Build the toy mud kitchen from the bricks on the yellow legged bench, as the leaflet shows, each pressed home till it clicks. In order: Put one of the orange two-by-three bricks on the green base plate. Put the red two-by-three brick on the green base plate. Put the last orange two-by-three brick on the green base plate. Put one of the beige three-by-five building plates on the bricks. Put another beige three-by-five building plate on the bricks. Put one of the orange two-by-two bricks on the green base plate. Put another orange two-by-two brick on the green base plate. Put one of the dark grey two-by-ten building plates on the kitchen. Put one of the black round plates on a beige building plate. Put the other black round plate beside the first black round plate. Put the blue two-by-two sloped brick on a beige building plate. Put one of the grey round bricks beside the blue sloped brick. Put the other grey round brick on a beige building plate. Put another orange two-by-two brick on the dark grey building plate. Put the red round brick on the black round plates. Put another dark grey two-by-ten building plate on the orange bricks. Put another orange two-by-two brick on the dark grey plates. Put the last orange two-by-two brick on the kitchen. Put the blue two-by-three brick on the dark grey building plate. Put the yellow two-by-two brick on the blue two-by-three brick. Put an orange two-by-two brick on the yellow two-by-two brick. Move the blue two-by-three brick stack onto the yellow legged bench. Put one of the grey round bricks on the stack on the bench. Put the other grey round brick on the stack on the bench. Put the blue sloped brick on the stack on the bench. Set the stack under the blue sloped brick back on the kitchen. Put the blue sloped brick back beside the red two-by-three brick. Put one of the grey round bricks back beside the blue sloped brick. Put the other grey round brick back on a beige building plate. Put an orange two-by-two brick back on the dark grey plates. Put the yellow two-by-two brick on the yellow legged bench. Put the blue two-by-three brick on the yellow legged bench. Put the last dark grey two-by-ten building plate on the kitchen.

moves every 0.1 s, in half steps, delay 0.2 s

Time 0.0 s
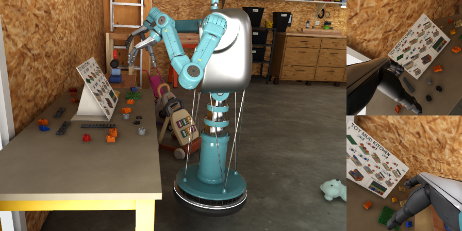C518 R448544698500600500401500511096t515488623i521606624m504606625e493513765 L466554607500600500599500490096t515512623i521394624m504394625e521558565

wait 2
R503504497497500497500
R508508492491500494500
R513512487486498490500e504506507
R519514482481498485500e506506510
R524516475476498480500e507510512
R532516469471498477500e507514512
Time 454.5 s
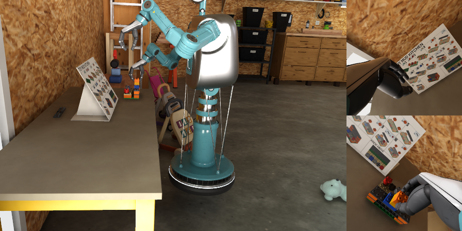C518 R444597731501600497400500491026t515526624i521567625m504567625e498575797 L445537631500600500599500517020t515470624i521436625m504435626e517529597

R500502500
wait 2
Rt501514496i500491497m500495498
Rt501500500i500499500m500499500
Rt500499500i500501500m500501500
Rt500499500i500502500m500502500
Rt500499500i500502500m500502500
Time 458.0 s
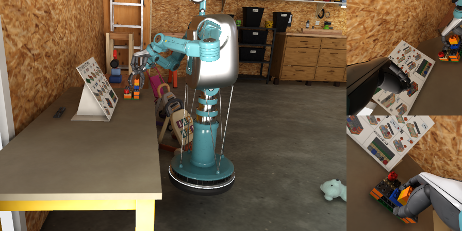C518 R445607730500600500400500492048t515515624i521578625m504578625e501577796 L455571652478597509589524461000t515460624i521448626m504449625e542532590

L491538595511542513500t503476489i498517492m501508496
L485530597513544513500t503485494i500511495m500504498
L481524597515544513500t502494498i501505498m500501500
L481520597515542511500t501500500i500501500m499499501
L479522597515542509500t500500499
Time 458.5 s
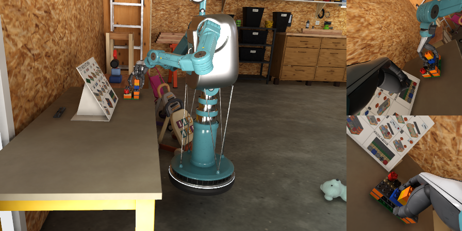C518 R445607730500600500400500492048t515515624i521578625m504578625e501577796 L453583677473592529564540434000t514457623i521450625m505452624e534548598

L479524597515542509500i500502499
L477528595516544509500
L479534593516544507500
L480546583516542507500m501500499
L485558567516538505500
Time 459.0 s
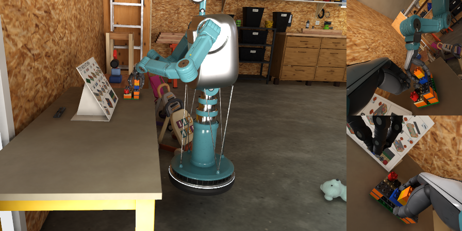C518 R445607730500600500400500492048t515515624i521578625m504578625e501577796 L448590703481584551531554422000t514459623i522450625m504451625e517561614

L492556540512526503500
L497544516506512502500
L498526502m500501500
hold
L500502498498500500500t501498500
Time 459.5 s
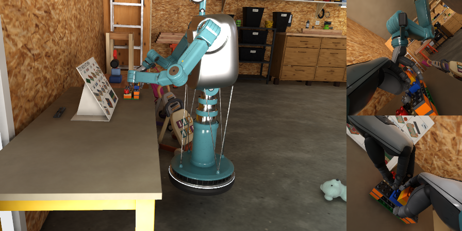C518 R445607730500600500400500492048t515515624i521578625m504578625e501577796 L446602718494576565507565424000t514459623i522449625m505450624e508570636

L500502498
Lt501497500
L500502500i499502499
L502506498
L502514494
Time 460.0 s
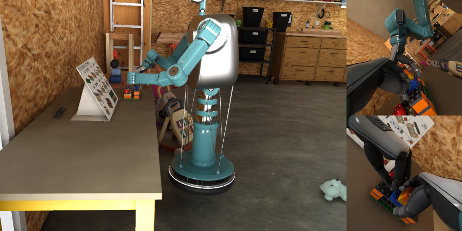C518 R445607730500600500400500492048t515515624i521578625m504578625e501577796 L445603718494577564507564424000t515459624i522449625m504451625e508570637

L502516492
L502514494
L502512496
L500512498
L500512500
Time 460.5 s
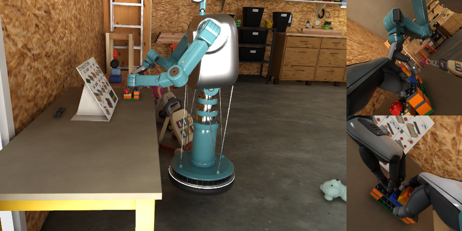C518 R445607730500600500400500492048t515515624i521578625m504578625e501577796 L446606717494577564507564424000t515459624i521449625m504451625e509571637

L500514500
L500516500t502488495i499511496m500505498
L500518500t502487494i499513495m500506497
L502516500t503478487i498521490m501510494
Lt504477487i497523489m501511494
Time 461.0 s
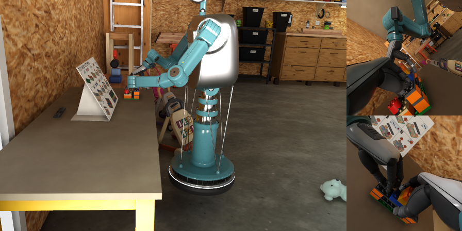C518 R445607730500600500400500492048t515515624i521578625m504578625e501577796 L446608717494576564507565424000t515454622i522447626m504450625e509572638

Lt503482491i497519491m500509495
Lt502487494i498516493m499508496
Rt500503500i500497500m500498500 Lt502491497i498513495m499506498
Rt500509500i500492500m500492500 Lt502497499i499509496m500504498
R498500498t500512500i500488500m500489500 Lt501501501i499507498m500502499
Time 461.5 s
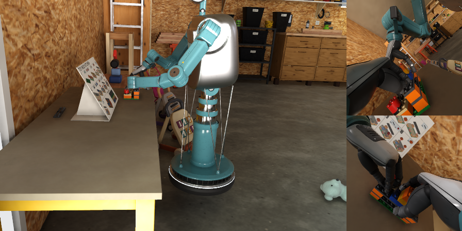C518 R445607730500600500400500492048t515515624i521578625m504578625e501577796 L446609717494576564507565424000t514452621i522448626m504450625e509572639

R498500498502500500500t500512500i500488500m500489500
Rt500505500i500495500m500496500
Rt501507498i499496498m500500499
Rt502518494i499489496m500496498 Lm500503499
Rt503528490i499482494m500492497
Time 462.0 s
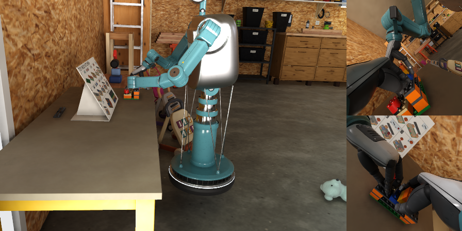C518 R444607730500600500400500492028t515525625i522568626m504568626e501577795 L446609717494576564506565424000t514452622i521447627m504450625e509572639

hold
Rt503527490i499480494m500490497 L500512500
Rm500490497
R498498500
R498496500
R498494500
R500490500
R500488500
R498488500
R498490500
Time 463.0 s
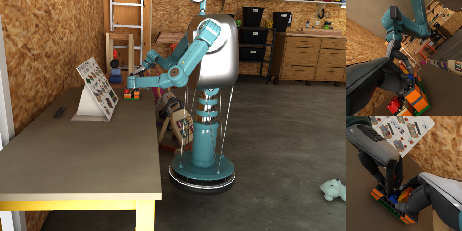C518 R445607730500600501400500492026t515527624i521567625m504568625e501577795 L446609717494576565506565424000t514452622i521447627m504450625e509572639

hold
hold
hold
L502518500
L502522500
L502524500
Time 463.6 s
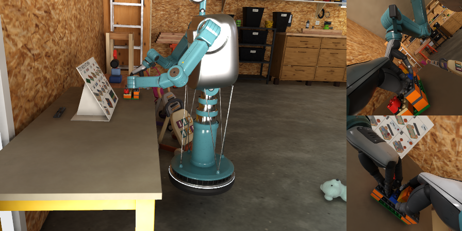C518 R444606730500600501400500492026t515527624i521568625m504568625e501577795 L446608717494576565506565424000t514452622i521447627m504450625e509572639

L502526500
R500492500
R500490498t502527490
R500488498e490494503
hold
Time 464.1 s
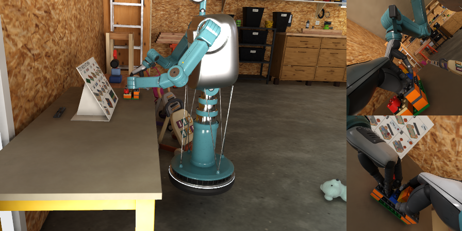C518 R445606730500600501400500492026t515527624i521568625m504568625e501577795 L446609717494576565506565425000t514451621i521446627m504449626e509572639

L502526502
hold
L502526502496500498500
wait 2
R500494500
R500496500
R500500500
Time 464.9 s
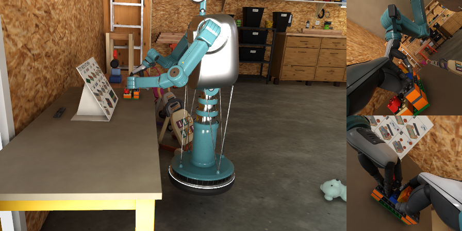C518 R445606730500600501400500492026t515527624i520568626m504568625e500576796 L446609717494576565506565425000t514451621i521446627m504448626e509572639

R500500500t501527490i500480493
R498500498500498494500
R498498496499498488500
R496498496499500486500
R496496496501500488500
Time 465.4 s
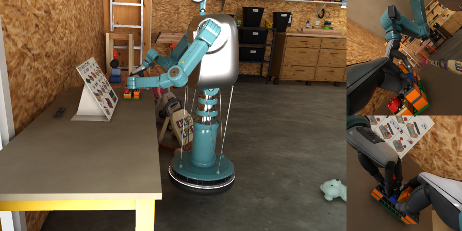C518 R444606730502600501400502492026t514527624i521567625m504568625e500576796 L446609717494576565506565425000t514451621i521446627m504448626e509572639

R498496496501498488500
R498496496499498488500
hold
hold
R502498496500500504500 L502526498
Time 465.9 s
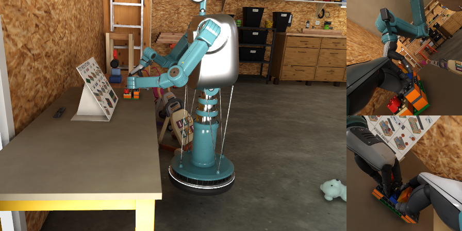C518 R444606730511599501401511492026t514527624i521567625m504568625e497575794 L446609717494576565506565425000t514451621i521446627m504448626e509572639

R504500498501500510500 L502528498
R504500498499498512500 L502530498
R504500498499498512500 L502532498
R504500498498498508500
R504498498498498506500 L504532498
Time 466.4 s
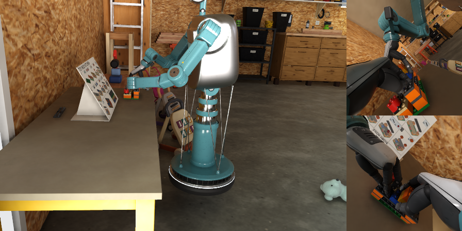C518 R444606730504600501400504492026t514527624i521567625m504568625e499576795 L446609717494575565506566425000t514450621i521445627m504448626e509572640

R502496498
R502494498
R500492498
R500490500
R500490500
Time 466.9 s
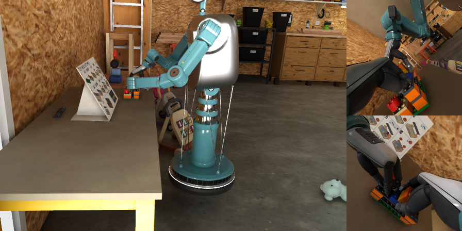C518 R444606730500600500400500492026t514527624i521567625m504568625e500577796 L446609717494575565506566425000t514450621i521445627m504447626e509572640

R500488500
hold
hold
hold
hold
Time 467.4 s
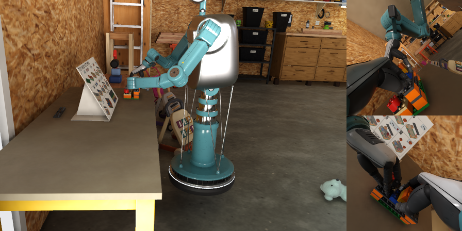C518 R444606730500600500400500492026t515527624i521567625m504568625e500577796 L446609717494575566506566425000t514450621i521445627m504447626e509572640

R500492498
hold
R500494496
hold
hold
R500492496
R500490496
R500488496
R500486496t501527491m501489496
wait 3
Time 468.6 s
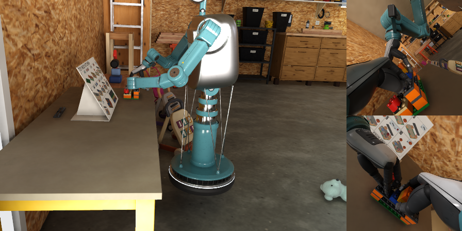C518 R445605730500600501400500492026t515527624i521568625m504568625e500577796 L446609717494575566506566425000t514450621i521445627m504447626e509572640

hold
hold
hold
Rt504528490i499482494
R496506502
hold
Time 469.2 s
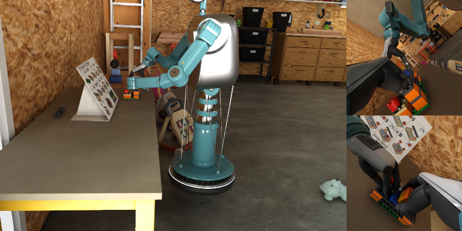C518 R445604730500600500400500491026t513526624i522566625m505568625e500576796 L446609717494575565506566425000t514450621i521445627m503447626e509572640

hold
hold
R498494504 L502518498
R496488506t505528490 L504508500
R496484508 L502498498e499494488
R498482508 L502490498t502502501e497492486
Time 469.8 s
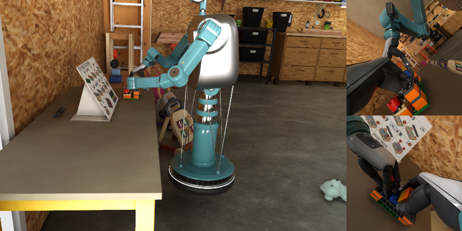C518 R445604730500600500400500491026t513526624i522566625m505568625e500576796 L446609717494576565506565425000t514450621i521446627m503447626e509572640

R500482508 L502478498
R498484506 L500470500t502498500
R498490504 L500470500t502497499i499507497
L500476500t502496499i499508497
L500486500t502495499
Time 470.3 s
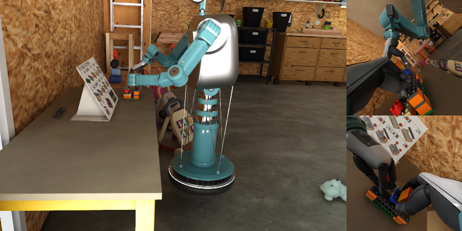C518 R444599732500600500400500491026t514526624i522566625m505568625e499575797 L446605717494577564507564423000t514455623i521448626m504451625e509571636

Rt505528490m499490496 L500492500t502494498i499509496m501503498
Lt502493498i499510496
Lt502494498
Lt501500499i500506498m500501499
Lt501503500i500504499m499500499
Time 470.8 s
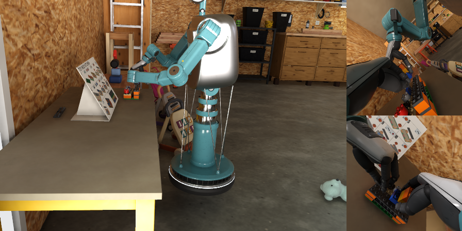C518 R444599732500600500400500491026t515526624i522566625m504567625e498575797 L446601717494577564507564423000t514453622i521448626m504450625e508570635

Lt501503500m499500500
Li500503499
hold
Lt501501500
R502498500
L502502500t500501500
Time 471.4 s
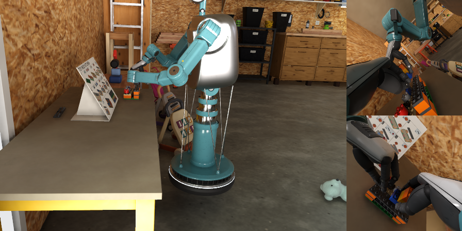C518 R444599732500600500400500491026t515526624i522566625m504567625e498575797 L446601717494577564506564423000t514456622i522448626m503450626e508570635

hold
Lm500501499
R500500498 L500500500
hold
R492500502
R476500507 Lm501501500
